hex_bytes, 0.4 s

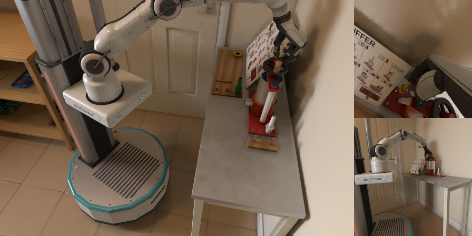R 464 624 984, -14 99 4, 97 15 -17, 8, tips 21 52 176, 33 83 178, 9 78 177, -14 60 81, -31 58 73. Base. Camera 1594, -1 71 70, 100 1 0

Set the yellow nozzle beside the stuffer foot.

7DD8BFBC07F880880AF467F47E080F80D82280480781880E8047F383A8067F182A800800800
